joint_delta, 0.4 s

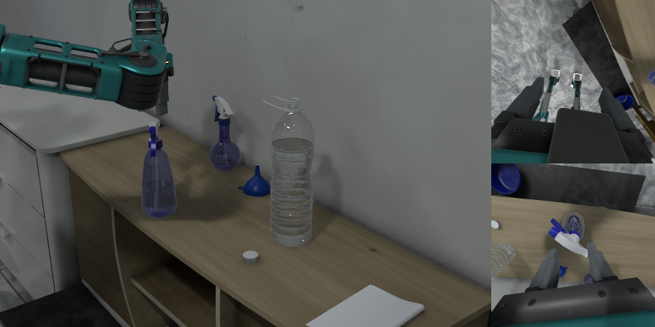R joints 45 68 -34 93 75 -104 44, 431 -444 258, 0 0 -100, 48 88 0, 46. L joints 92 8 -82 78 -90 99 -110, 473 -16 325, 0 0 -100, 0 -100 0, 94. Torso joints 169. Camera -956 -847 724, 91 13 -39, 14 -99 -1

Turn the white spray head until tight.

R529514457500517517003500
